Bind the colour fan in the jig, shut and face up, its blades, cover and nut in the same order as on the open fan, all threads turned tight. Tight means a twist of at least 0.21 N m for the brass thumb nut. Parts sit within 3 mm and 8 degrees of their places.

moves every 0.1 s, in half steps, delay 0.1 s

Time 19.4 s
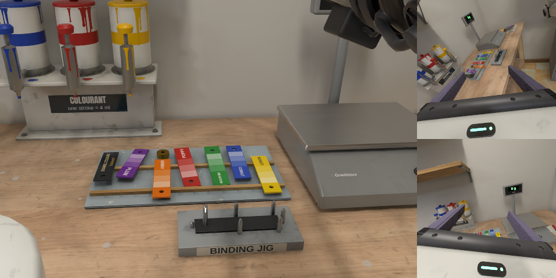C528 R527511363493507599594534505128e577567298 L421549330567538564556530423128e329581275

hold
R501510504500498500500
R504524511500494502493
R508546522501490504500
R510566531501484504487
R511582535501480504500
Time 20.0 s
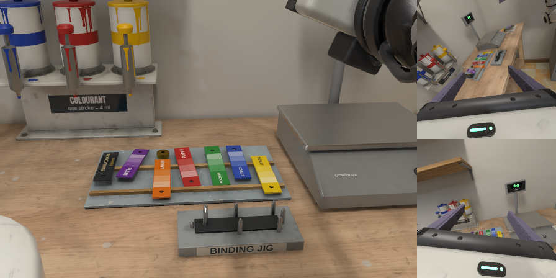C528 R528519366487506599593536510128e575576296 L421549330567538564556530423128e329581275

R513588537501480506481
R512590539501480506500e435608450
R512592539501480506493e435588450
R510592541499480506500
R505590544497480504493
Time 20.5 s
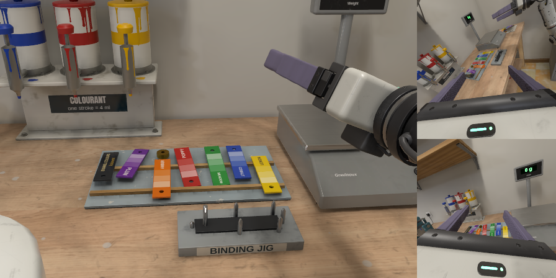C528 R532543377467504594587541529102e559608285 L421549330567538564556530423128e329581275

R496590548494482499500
R490588551493484494491
R481586553487488491500
R472580558484490487491
R461574561481492482500
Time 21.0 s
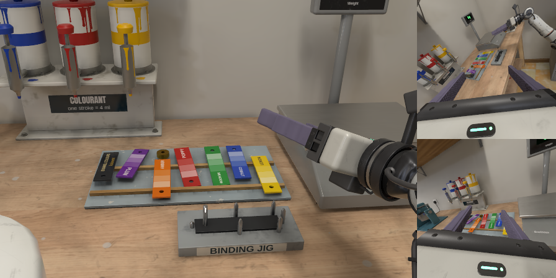C528 R529568391453512587583541539077e551615281 L421549330567538564556530423128e329581275

R453566562478496479493
R445554560476500477500
R442544556477502475493
R442536554477504473500e527438577
R443532552477504473493e519432586
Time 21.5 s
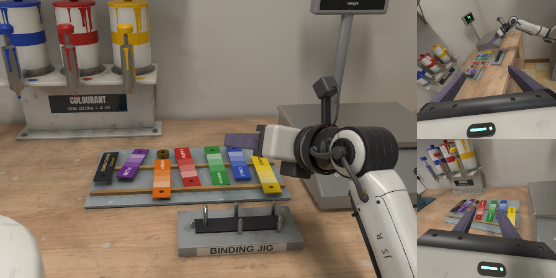C528 R514584408456540580589530534063e560604294 L421549330567538564556530423128e329581275

R443528548479504473500e504432591
R448526547479504473500e481446594
R450526547479504475493e453462599
R448526547479504475500e429476598
R446526546479504475494
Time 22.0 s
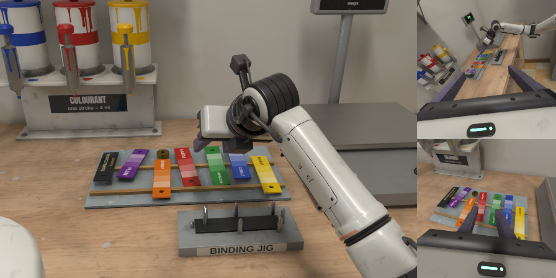C528 R499593422472566570596513526049e556589320 L421549330567538564556530423128e329581275

R448528545480502476500
R461530533486502481500
R478530518492502490500
R490524508497500495500
R497514504
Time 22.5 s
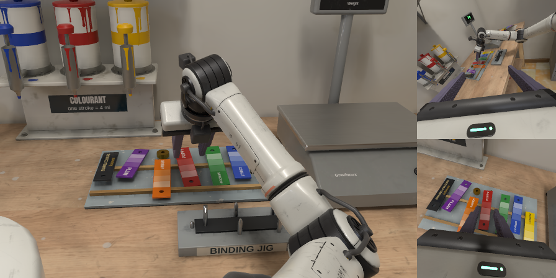C528 R489602431486579559597500523043e537585337 L421549330567538564556530423128e329581275

hold
hold
R500500500
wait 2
R500512500
R500526500
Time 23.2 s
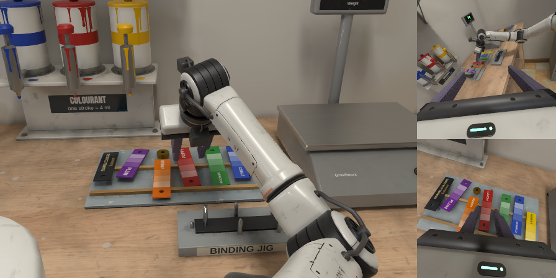C528 R488603431486579560597500524043e537585337 L421549330567538564556530423128e329581275

R500534500500502500500
R500536500
R500532500
R500524500
R500512500
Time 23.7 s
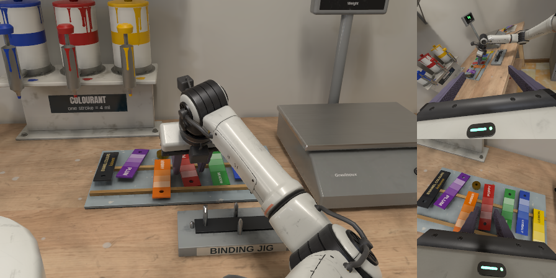C528 R488612431486579560597500523043e538589335 L421549330567538564556530423128e329581275

hold
R500500500
R500500500498500502485
hold
R500500500500500500500
R500500500
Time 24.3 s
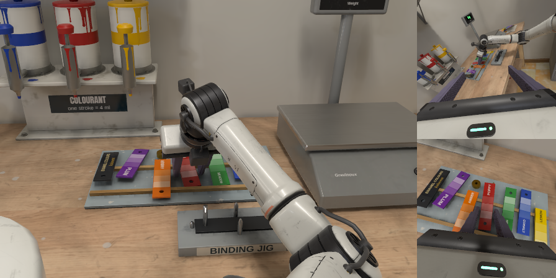C528 R488613431486580559597501523043e538589335 L421549330567538564556530423128e329581275

hold
hold
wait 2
R500482500500500500490
R500464498500502500500
R504450493500510500500
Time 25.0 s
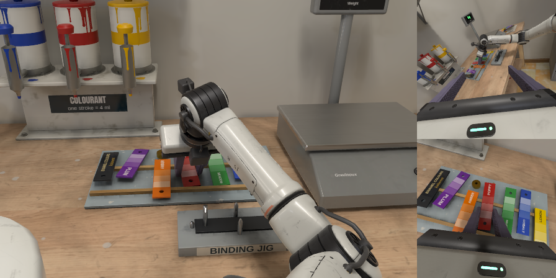C528 R488612431486580559597500523035e538589335 L421549330567538564556530423128e329581275

R509444486500520500500
R512450480498530502500
R513462476498534502500
R513472474498536502500e493478513
R513474474498536502500e499470514
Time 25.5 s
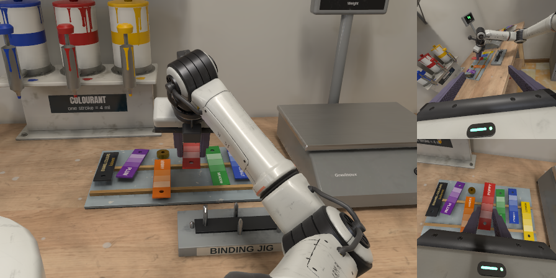C528 R491599427498580560600501502035e535584339 L421549330567538564556530423128e329581275

R514478472498534500500e500470512
R515484468498534502500e500474510
R517490467498536502500e498476510
R515496466498536502500e496478509
R515498466498536502500e496478509
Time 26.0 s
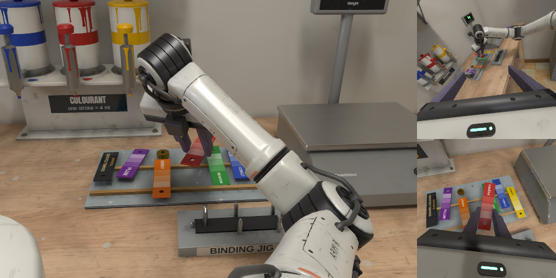C528 R495593418517581556595502468035e535577342 L421549330567538563556530423128e329581275

R515500464496534501500e496482507
R513500464498534502500e509456508
R511500464498534502500e519430508
R516500460496536501500e519418506
R516500460495536503500e514426503
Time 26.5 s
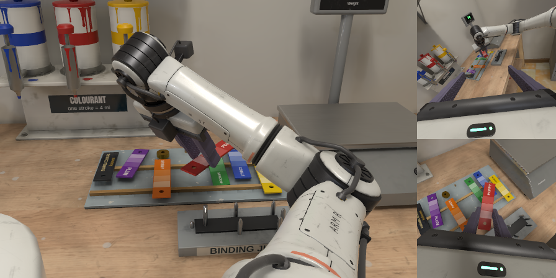C528 R499593408534582546578502438035e537566344 L421549330567538564556530423128e329581275

R516500462497536504500e508434502
R516500462498536502500e502438500 Le500500500
R514500462498536502500e500444498
R512500462498536502500e494450499
R512500462498536502500e492456498
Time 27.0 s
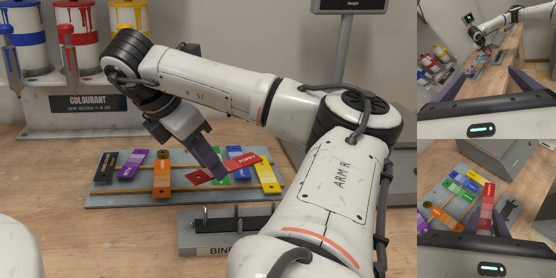C528 R503593398546584530552502415035e539548344 L421549330567538564556530423128e329581275

R512498460498536502500e495462497
R512498460498536502500e497466495
R511500464498534502500e497470495
R508508469498528502500e497474495
R505514476498520502500e496482497
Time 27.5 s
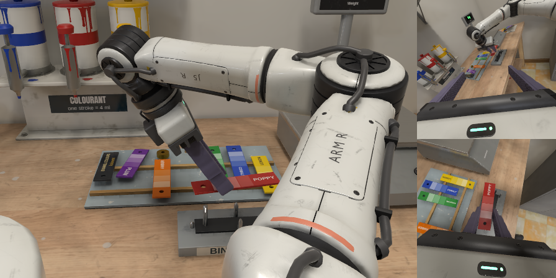C528 R507593387552585512521501402035e538537343 L421549330567538564556530423128e329581275

R503516486498512500500e496490499
R501518496e498494500
R500516500e500494498
R500510500e500494498
R500504500e500496498
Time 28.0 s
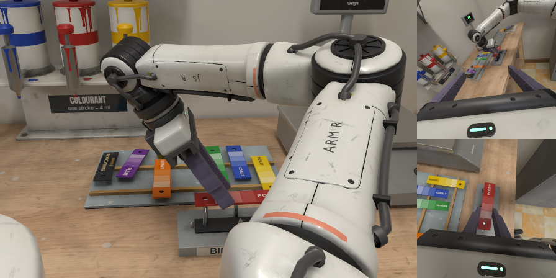C528 R507597383553585505510500401035e537534343 L421549330567538564556530423128e329581275

hold
hold
hold
R500504502
R500508502e498494500
R500512502e496490499
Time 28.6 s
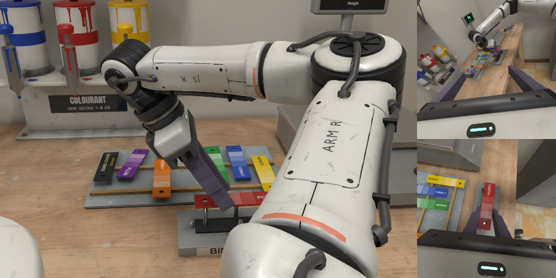C528 R507598383553585506511500401035e537534343 L421549330567538564556530423128e329581275

R500512500e498494500
R500516500e500500500
R500518500e500506502
R500526500e500508502
R500532500
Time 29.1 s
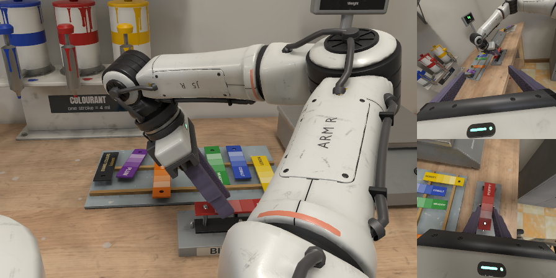C528 R507602384553585506511500401035e536533343 L421549330567538564556530423128e329581275

R500532500
R500528500500500500510
R500516500500500502507
hold
hold
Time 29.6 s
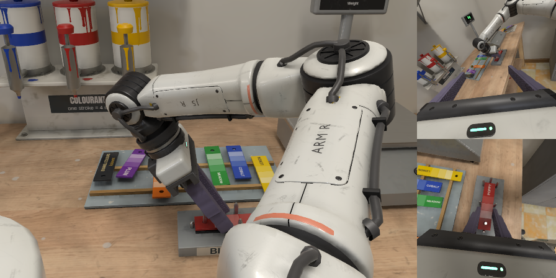C528 R507610384553585505510500401035e536536344 L421549330567538564556530423128e329581275

hold
hold
R500500500
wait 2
R500482500
R500460502500498498500
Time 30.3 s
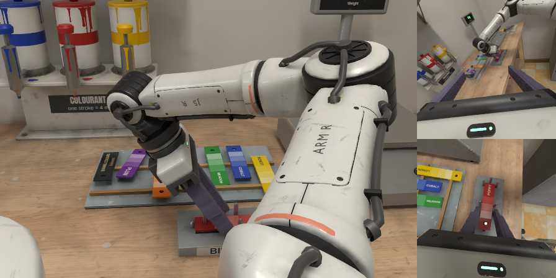C528 R507610384552585505510500401042e536536344 L421549330567538564556530423128e329581275

R494436507500490498500
R487426514500482500500e495450487
R483450523500474500500e490456490
R478482530500466500500e493480496
R477500532500464500500
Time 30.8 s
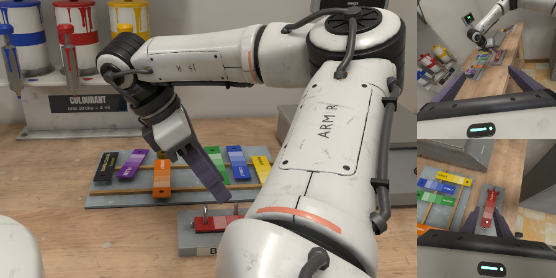C528 R505595387551585512524500403042e535527341 L421549330567538564556530423128e329581275

R475500532502462500500
R473502531502462500500
R473502531500462500500
R473502531500462498500
R474502529502462500500
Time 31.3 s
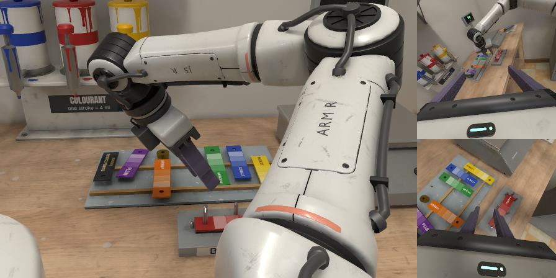C528 R498595396544585530557500418042e535527341 L421549330567538564556530423128e329581275

R474502529502464500500
R476502530500464500500
R473504531500462500500
R472504529502462500500
R472502529502462500500
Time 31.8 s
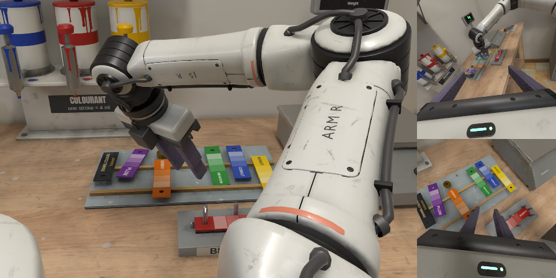C528 R491596404531584544582500443042e536528341 L421549330567538564556530423128e329581275

R472502529500462500500
R472502529500464500500
R472502527500464500500
R472502527502462500500
R472502527502462500500
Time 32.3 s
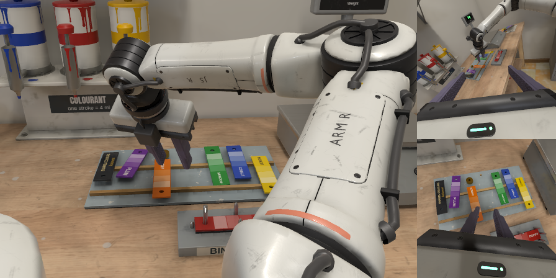C528 R483596412513584552597499476042e539530341 L421549330567538564556530423128e329581275

R474504525500464500500
R475508523500468502500
R480520516500476502500
R490530508500486500500
R497524504502494500500
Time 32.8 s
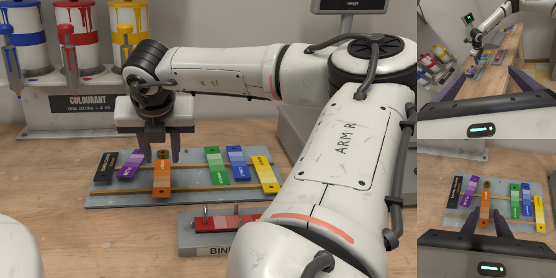C528 R476599419496584554600500507042e541534341 L421549330567538564556530423128e329581275

R498512500
R500504500500500500500
hold
R500500500
hold
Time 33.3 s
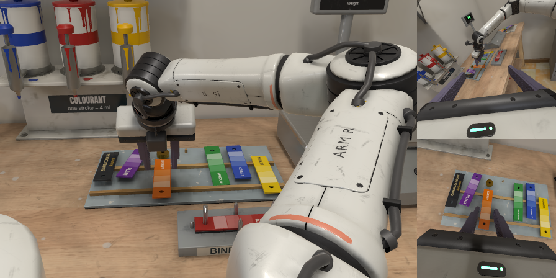C528 R475602419495584554599500510042e541536341 L421549330567538564556530423128e329581275

R500502500
R500512500
R500524500
R500532500
R500536500
R500532500
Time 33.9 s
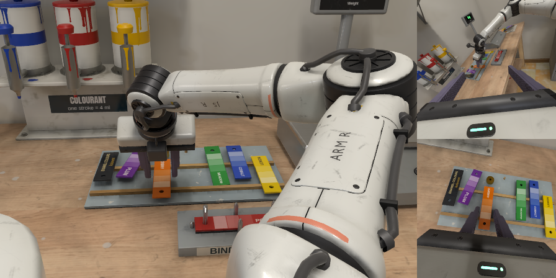C528 R475608419495584554599500510042e541537342 L421549330567538564556530423128e329581275

R500524500e498502502
R500512500
hold
hold
R500498500500500500486
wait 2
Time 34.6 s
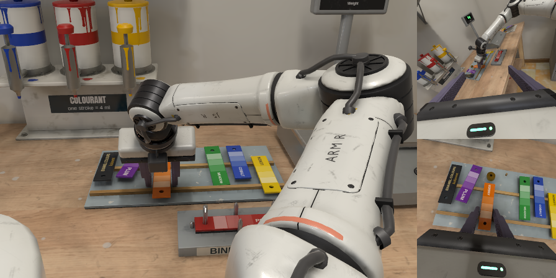C528 R475612419495584554599500510042e540539342 L421549330567538564556530423128e329581275

R500500500
hold
hold
R500482500
R500464498500502500490
R506450493500512500500
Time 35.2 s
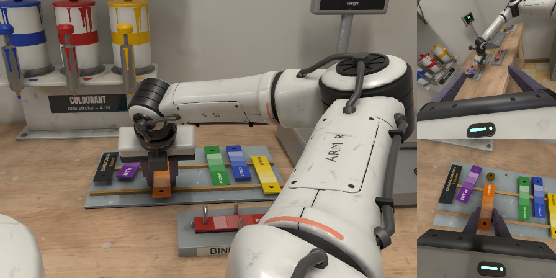C528 R475611419495584554599500510035e540538342 L421549330567538564556530423128e329581275

R515446489500522500500
R519452486500528500500
R522462480500534500500
R523472478500536500500
R523476478500536500500e484476501
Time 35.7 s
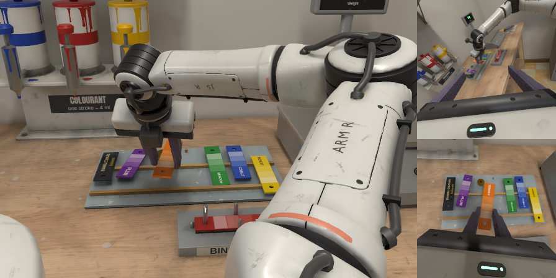C528 R479598415506584554599501489035e540533341 L421549330567538564556530423128e329581275

R525482477498536498500
R528486475498536498500
R528494473500536500500
R526498471500536500500
R526500471500536500500
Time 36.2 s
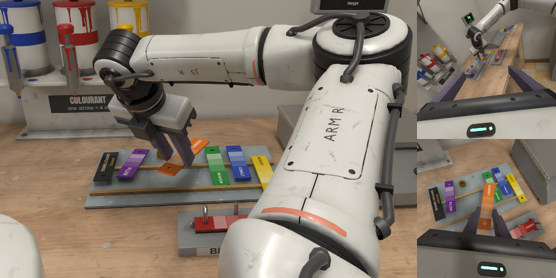C528 R486593409524584549589500455035e536528341 L421549330567538564556530423128e329581275

R526500473500534500500
R528500471498534500500
R529500469498536500500
R527500469500536500500
R526500471500536498500
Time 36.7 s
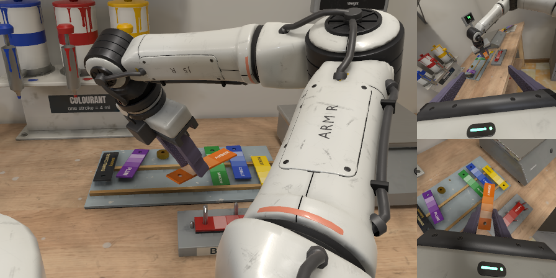C528 R494593400539584537569500427035e535528342 L421549330567538564556530423128e329581275

R525500468498536500500
R525500468498536500500e496494499
R527500469500536500500
R527498469500534500500
R525500468498534500500
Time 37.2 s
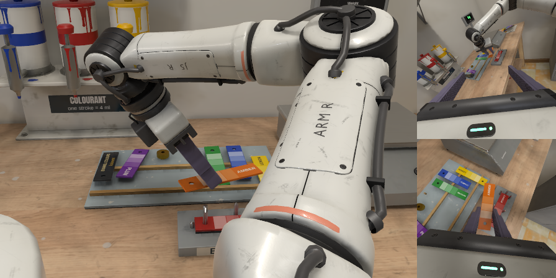C528 R501593392550584522540500408035e534527342 L421549330567538564556530423128e329581275

R522502470498534500500e498492498
R519508475500530498500e497484495
R514512480500522500500e498492498
R508516489500512500500
R503520496
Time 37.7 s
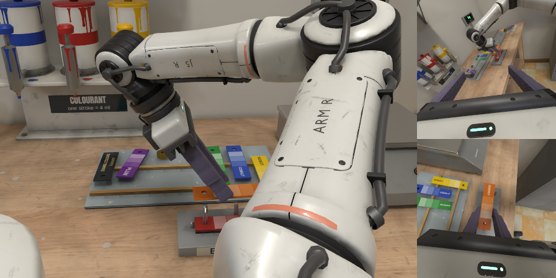C528 R507595384554584506512500401035e534526341 L421549330567538564556530423128e329581275

R500516500
R500510500
hold
hold
hold
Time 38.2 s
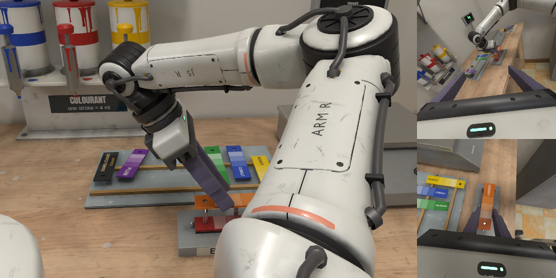C528 R507598384554584505510500401035e534527342 L421549330567538564556530423128e329581275

R500504500
R500510500
R500516500
R500520500
R500524500
R500526502
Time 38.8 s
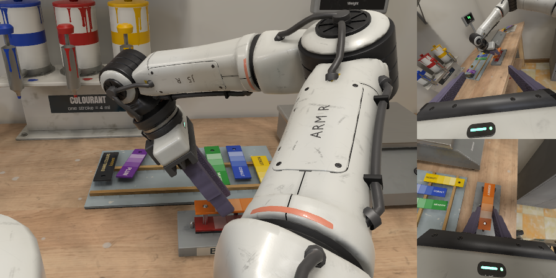C528 R507601383554584505510500401035e534529342 L421549330567538564556530423128e329581275

R500530502
R500530500500500500510
R500518500500500500507
hold
hold
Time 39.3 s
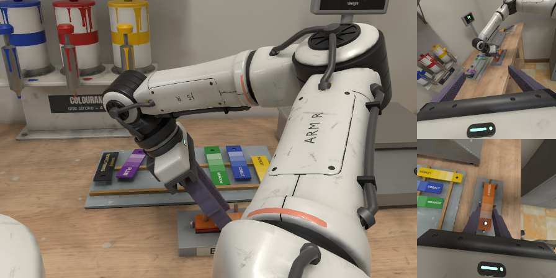C528 R507609384554584505510500401043e533532344 L421549330567538564556530423128e329581275

R500500500
hold
hold
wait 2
R500480500
R500460502
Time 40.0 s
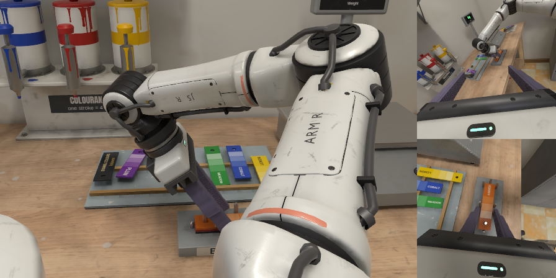C528 R507609384554584505510500401042e533532344 L421549330567538564556530423128e329581275

R504440509500490500500
R512432519500480500500
R519454526500472500500
R522486533500466500500
R521502537500462500500
